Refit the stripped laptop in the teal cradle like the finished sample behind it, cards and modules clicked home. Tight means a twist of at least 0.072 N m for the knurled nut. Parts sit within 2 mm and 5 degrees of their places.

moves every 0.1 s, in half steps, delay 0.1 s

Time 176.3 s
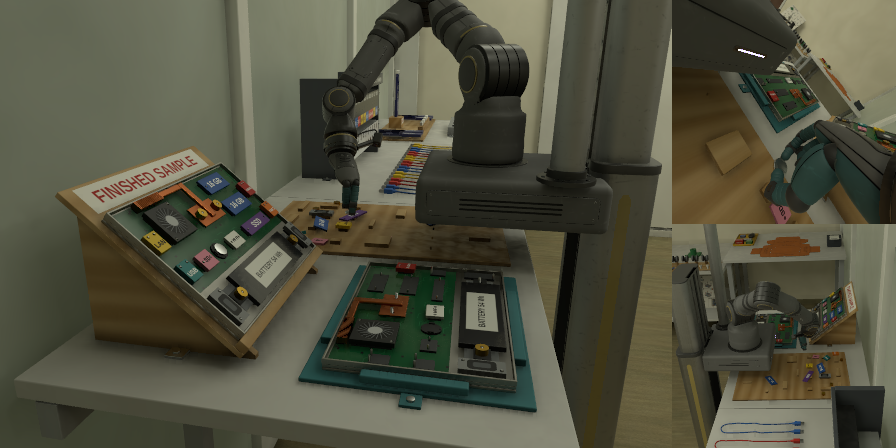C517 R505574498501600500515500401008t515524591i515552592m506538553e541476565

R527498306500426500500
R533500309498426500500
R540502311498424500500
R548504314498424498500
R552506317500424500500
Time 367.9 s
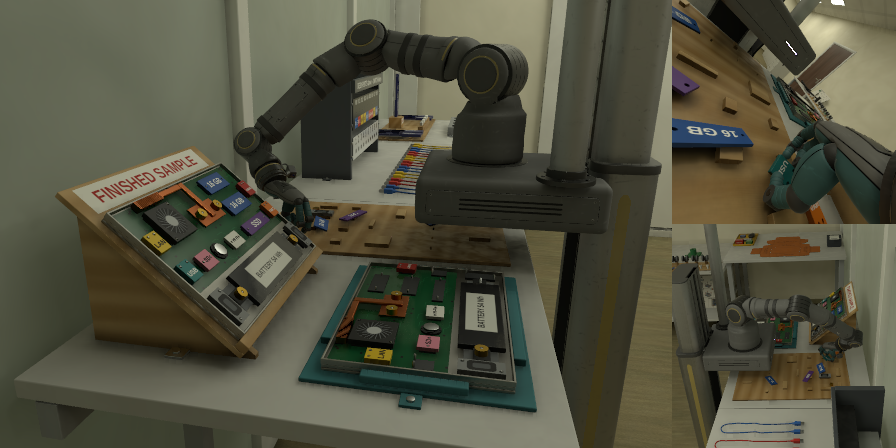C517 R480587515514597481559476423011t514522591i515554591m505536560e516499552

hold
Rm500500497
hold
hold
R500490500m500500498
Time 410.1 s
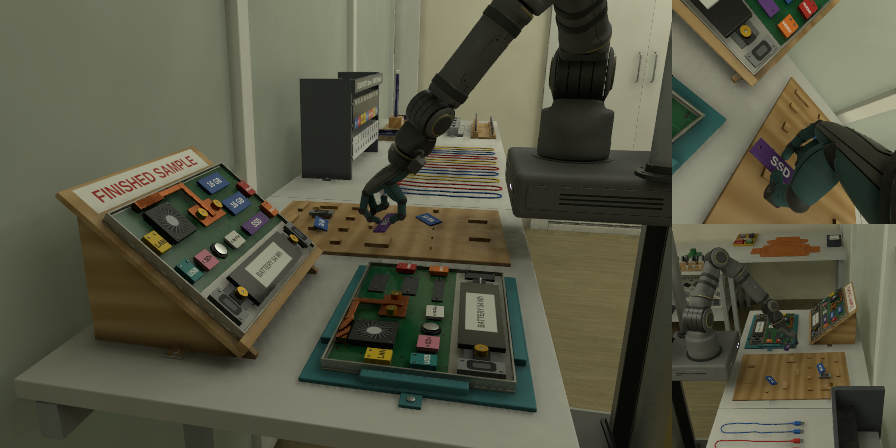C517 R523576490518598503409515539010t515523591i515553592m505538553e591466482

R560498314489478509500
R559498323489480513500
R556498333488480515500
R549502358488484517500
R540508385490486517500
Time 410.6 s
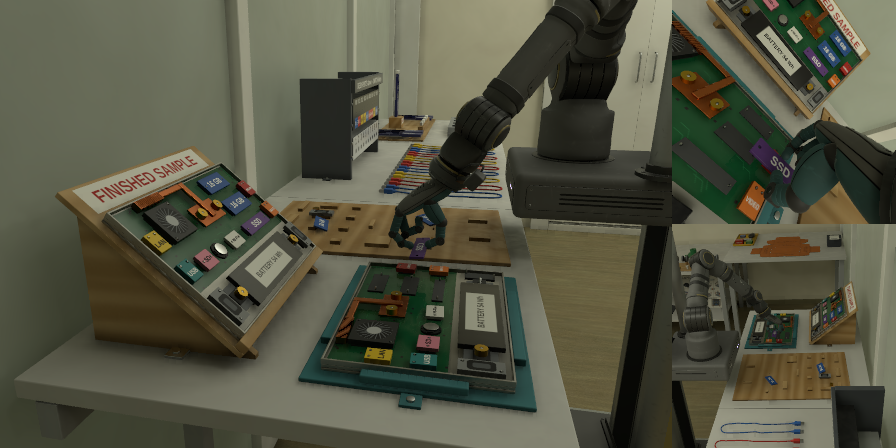C517 R533576456510600499404510526010t515523591i515553592m505538553e607471473

R526520423492490517500
R517532452492494515500
R508536477
R503532492495498509500
R500522498
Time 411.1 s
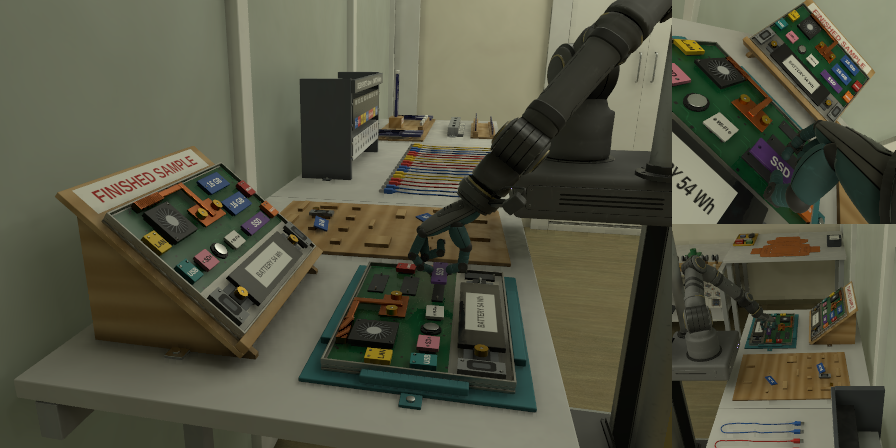C517 R536581445501600494402502521010t515523591i515553592m505538553e614479467

hold
hold
hold
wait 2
R498502502502504496500
R498506502503506494500
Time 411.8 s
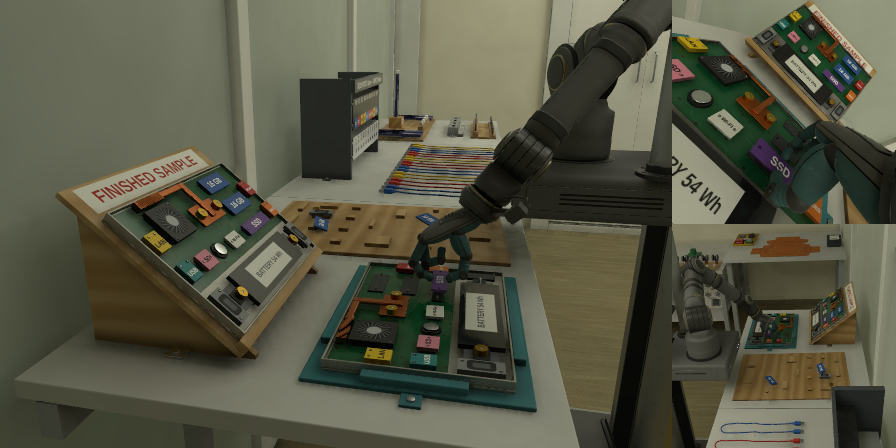C517 R536583445499600494402501521010t515523591i515553592m505538553e615481466

R498510502503506494500
R498512502
R500512504502502498500
R498510502
R498510502
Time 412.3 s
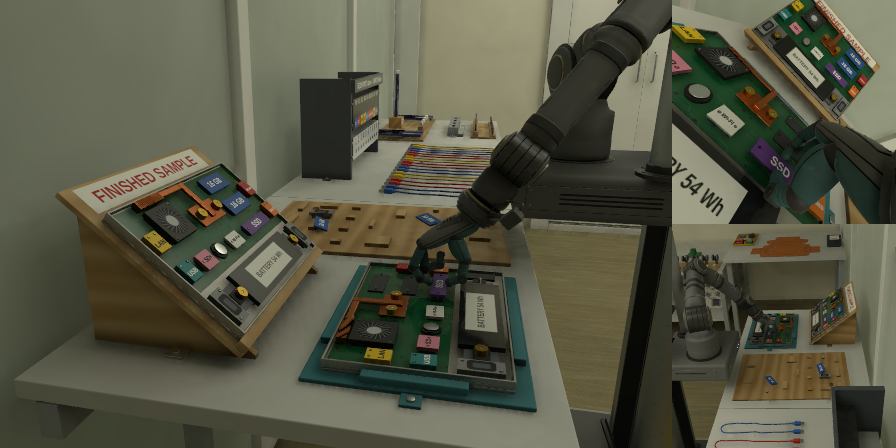C517 R536585445502600496403503524010t515523591i515553592m505538553e613482466

R498510502
hold
R498498502
hold
hold
R500500502
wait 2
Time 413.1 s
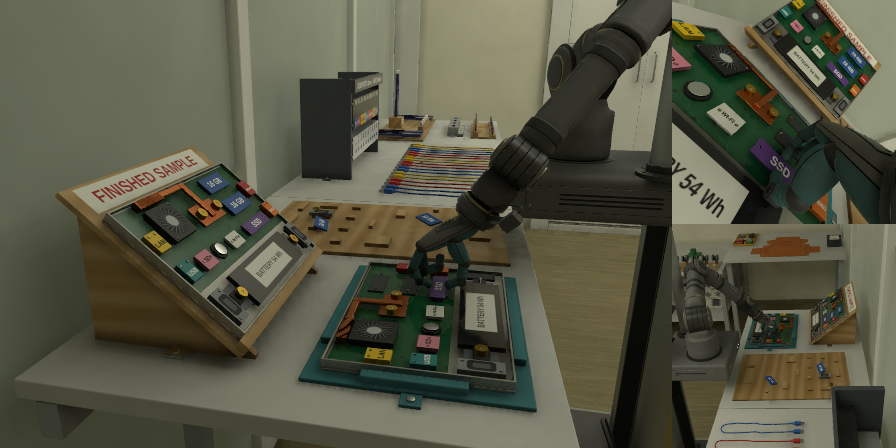C517 R536585445502600496403503524010t515523591i515553592m505538553e613482465

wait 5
R500504502t502512494i502489494
R500510502t502517491i503485491
R500516502t502518491i503484491
R500520502
R500526504
R500528504
R500530504
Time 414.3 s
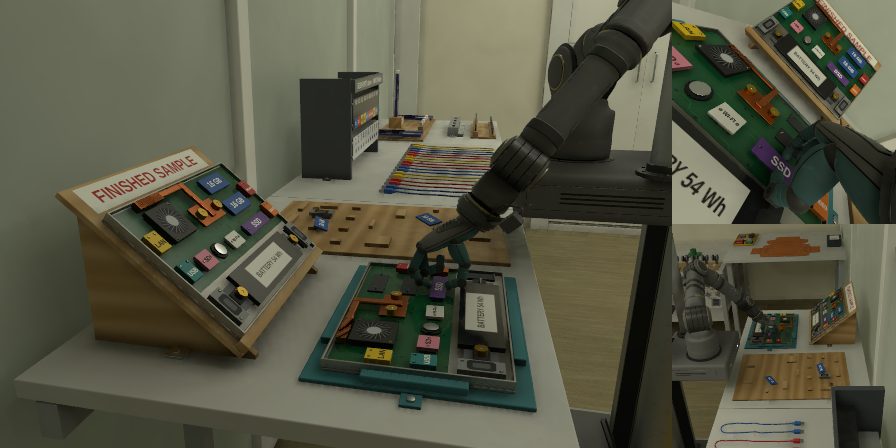C517 R536586445502600495403503524010t515523590i515554591m505538553e613483465

hold
hold
hold
hold
Re497514494
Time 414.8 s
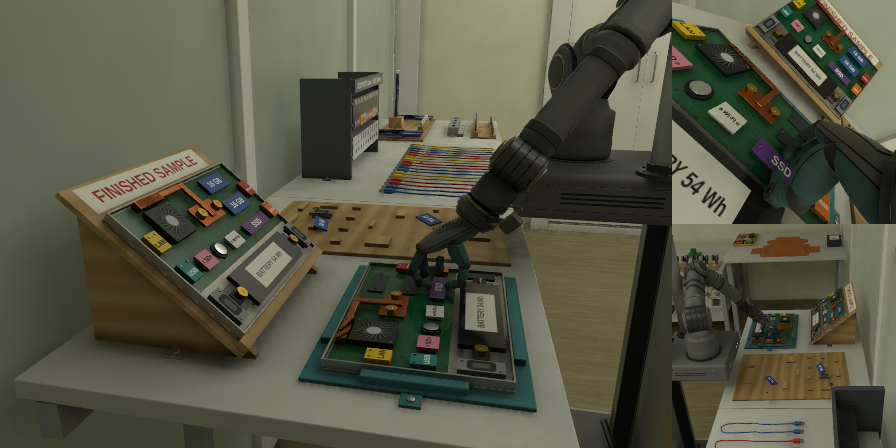C517 R536586445502600495403503523010t515523590i515553591m505538553e612483465

hold
Re486506498
R500524504t501512496i502488496
R500516502t500503499i500497499
R500508502t500499500i500501500
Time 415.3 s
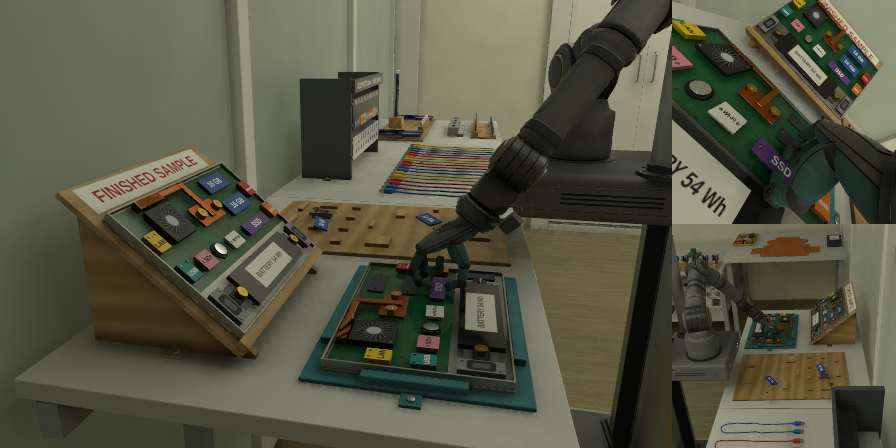C517 R536586445502600495403504523010t515523590i515553591m505538553e609481466

R500500502t500498500
R500494502t500497500i500502500
Rt500496500i500503500
R500494502t499492500i499508500m500499502
Rt499492501i499508501m500499505
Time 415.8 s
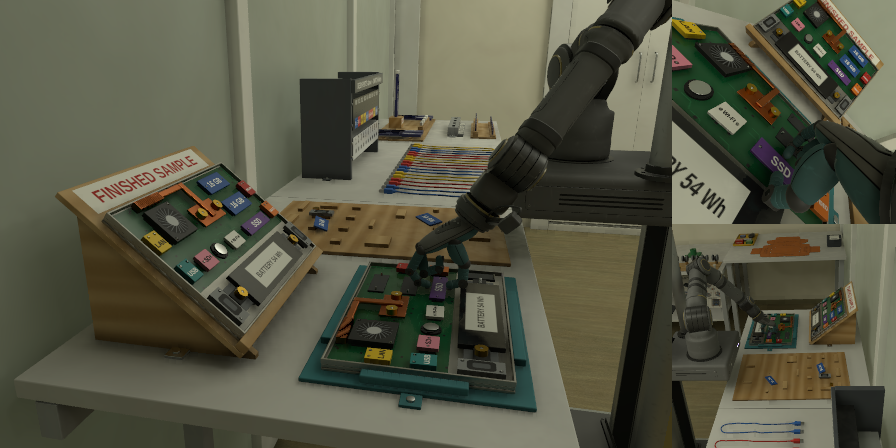C517 R537586445503600496403504524015t515520590i515556590m505538553e610480466

R498496504t499496501m500499506
R498490502m500500506
R500480504t500501500m500500504e497482510
R499464506500504500500m500500503
R499454512500508500500
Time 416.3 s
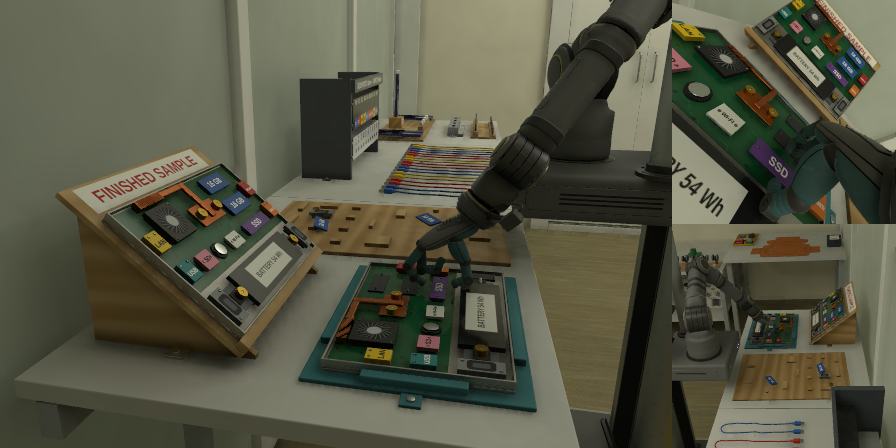C517 R536584446502600496403503524023t514515591i514563591m505537561e610478467

R501450528500520502500
R505454544502532502500
R509466563502548504500e512476515
R511478581504564504500
R512488595504574504500
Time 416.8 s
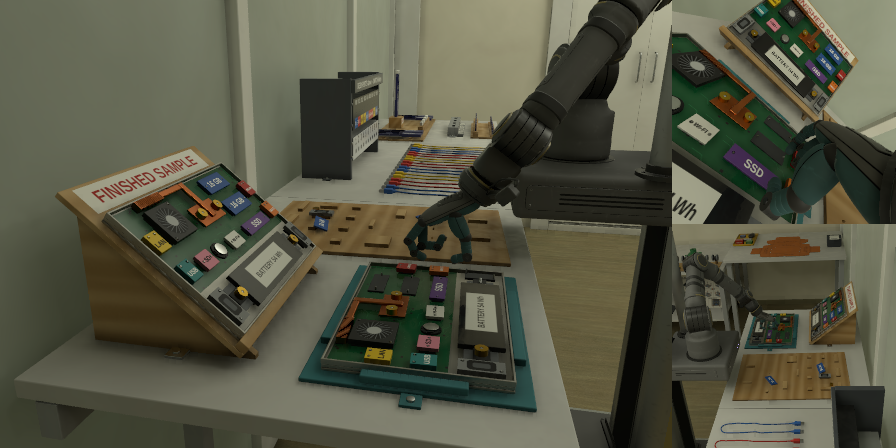C517 R537576452500600496409502541022t514515590i514563591m505537562e612473471

R512492605506582503500
R512494611506586503500
R512494613506588503500
R514496613508588503500
R512496613508588503500
